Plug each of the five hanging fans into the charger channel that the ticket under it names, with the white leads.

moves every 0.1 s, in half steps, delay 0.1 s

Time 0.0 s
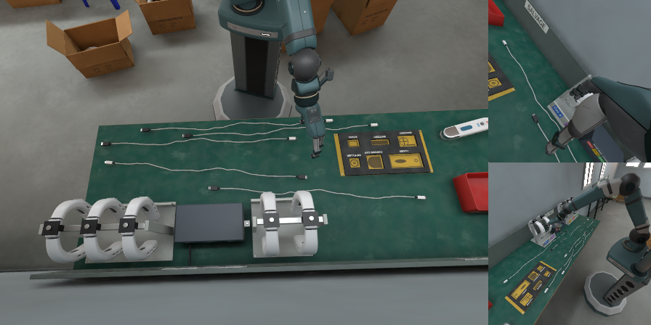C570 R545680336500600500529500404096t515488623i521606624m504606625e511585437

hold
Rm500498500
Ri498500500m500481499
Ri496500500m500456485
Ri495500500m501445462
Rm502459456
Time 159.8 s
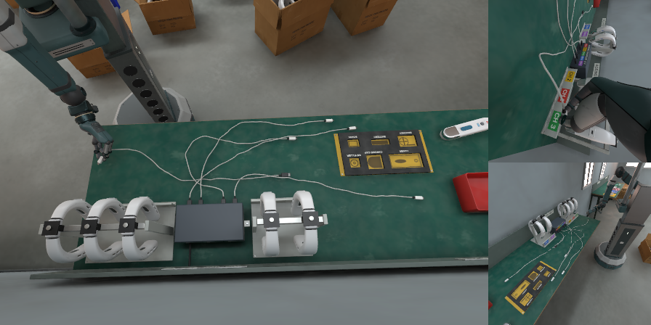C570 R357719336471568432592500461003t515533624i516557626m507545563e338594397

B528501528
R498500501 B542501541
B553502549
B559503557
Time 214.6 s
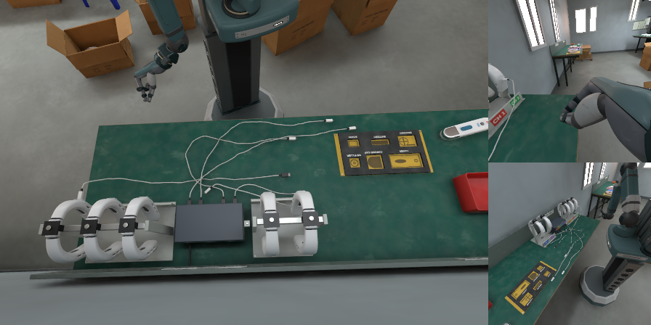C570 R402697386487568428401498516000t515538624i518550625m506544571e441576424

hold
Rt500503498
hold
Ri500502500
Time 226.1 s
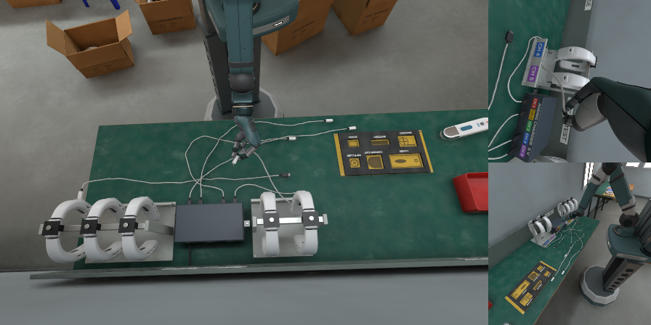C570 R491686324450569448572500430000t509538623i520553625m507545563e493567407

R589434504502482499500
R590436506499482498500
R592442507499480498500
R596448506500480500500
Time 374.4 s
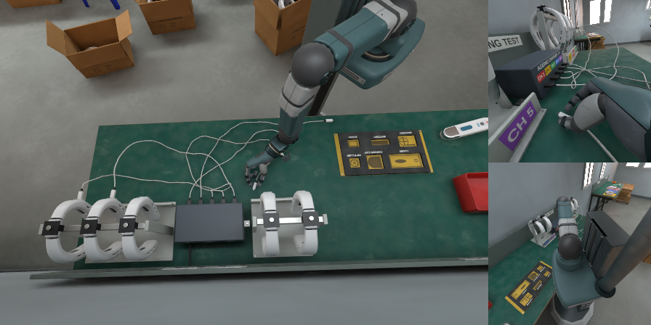C570 R503742315494567426400500508007t515531624i516562625m506544574e536621355

R508506498
R506504500
hold
hold
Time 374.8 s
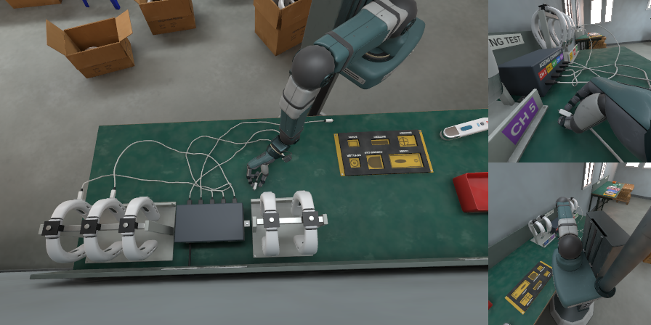C570 R504743315495567426400500507007t515531624i516562625m506544574e537622354

hold
R504500499500498500500
R508498498
R510496497
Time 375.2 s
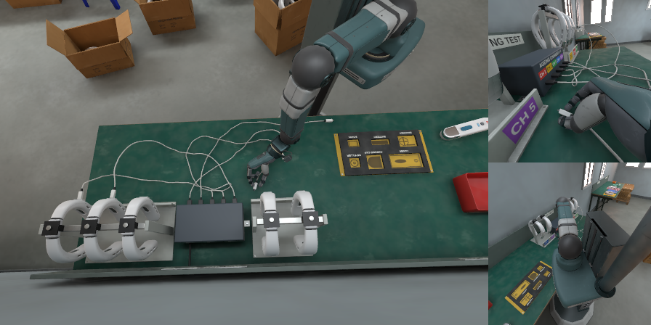C570 R505743315495567426400500507007t515531624i516562625m506544574e537622354

R511498496500498500500
R511500496
R511500496500498500500
R508500498
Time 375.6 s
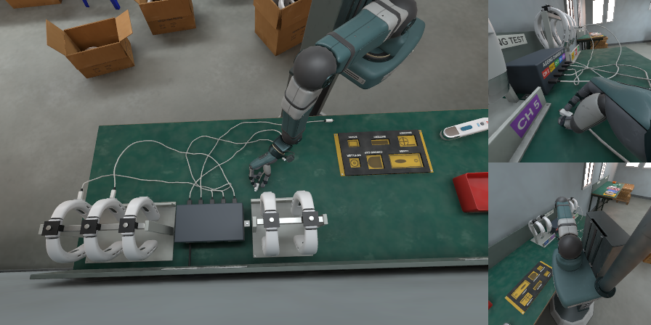C570 R507743314496567426400500506007t515531624i516562625m506544574e537622353

hold
R498500501i499500500
R495498504
R493500504500502500500
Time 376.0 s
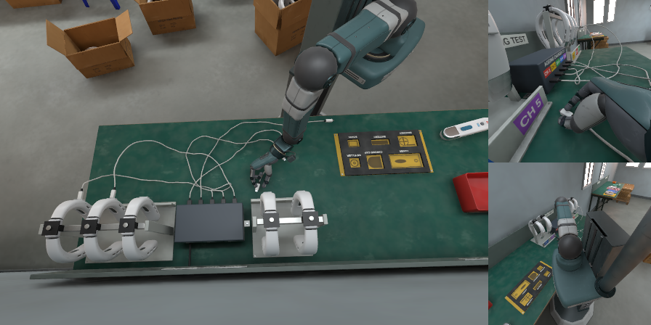C570 R507743314496567426400500505007t515531624i515562625m506544574e538622353

R493502504
R495502504
hold
hold
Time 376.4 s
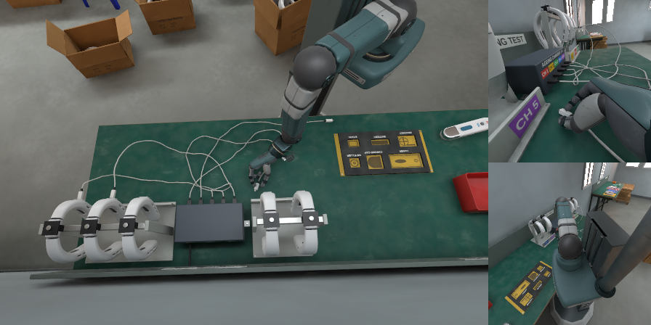C570 R506743315495567426400500506007t515531624i515562625m506544574e537622354

hold
R496496501500502500500
R490492503499504496500
R487490504498508488500t500504499i501496499m500500499
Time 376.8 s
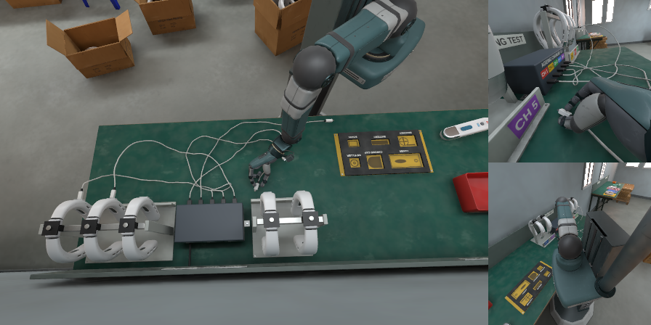C570 R506743315495567426400500507007t515531624i515562625m506544574e537622354

R487490504497514478500t500508498i501492498m500500497
R486492502495518472500t500501500i500499500m499500500
R484494503496518474500t500504499i500497499m500500499
R485502505498512482500t500498501i500502501m500500501
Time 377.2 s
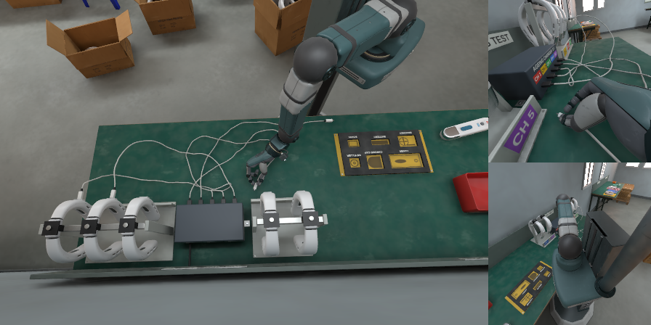C570 R503741316498566425402514516000t515536623i516557624m506544573e537617356

R489506504500506492500t500504499i500496499m500500499
R492506502t500497501i500504501m500500501
R496502501i500503501
R498500501500500500500
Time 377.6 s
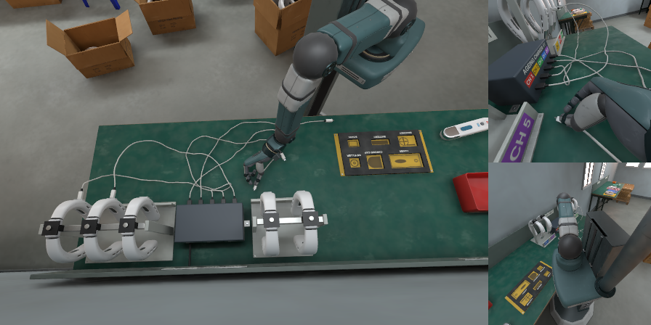C570 R501742316498565424405522521000t515536623i516558625m506544573e536615357

hold
hold
R501502502
R503504501
R503506501
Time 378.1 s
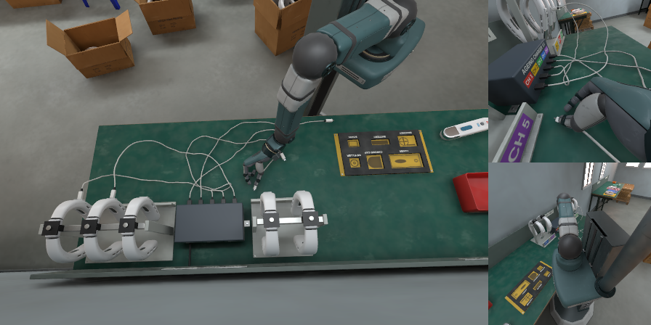C570 R501742316498565424405522522004t515534624i516560625m506544574e536616357

hold
R504502499
R508502498500498500500t499501500
R510500497
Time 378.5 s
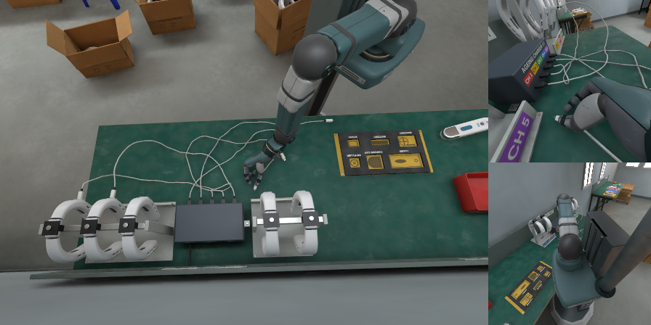C570 R502743316499565424405522521004t516533624i516560625m506544574e536616356

R510500497500498500500
R511502496500498500500
R511504496500498500500
R510502497500498500500
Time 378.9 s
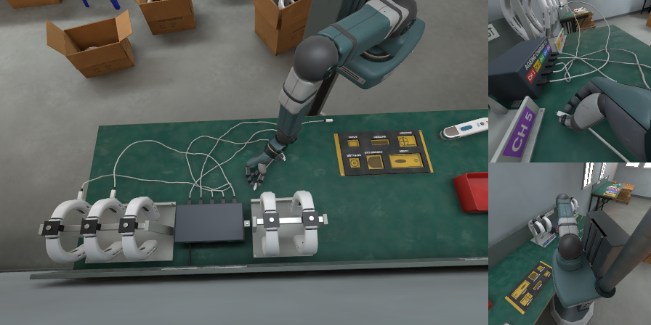C570 R504743316500565424405522520003t515534624i516560625m506544574e537617355

R508502498
R508504498
R506506498i499500500
R504504499
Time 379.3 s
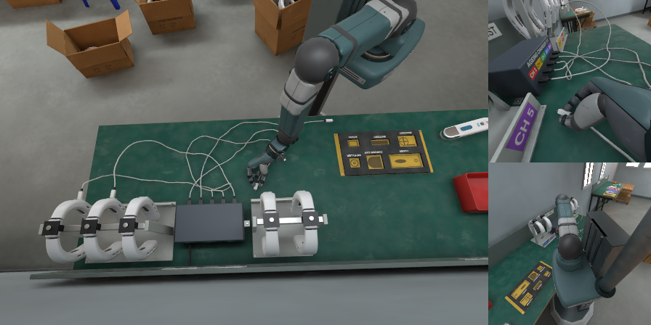C570 R505743315500565424404522519003t515534624i516560625m506544574e537617355

Ri499499500
hold
hold
R500502500504494505500t500495500i499504500
